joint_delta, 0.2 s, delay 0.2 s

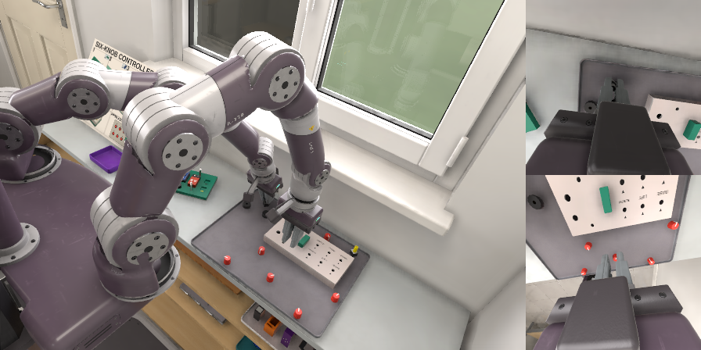R joints 18 21 33 99 0 26 -18, 403 -300 860, 0 0 -100, 0 -100 0, 14. L joints -37 65 16 55 -24 30 55, 557 -125 778, 35 0 -94, -2 -100 0, 9. Torso joints 675. Base. Camera -137 -519 1507, 66 41 -63, 60 -79 13

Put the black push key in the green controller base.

R500499500501500500500500 L490333561631475509633492 B500500500
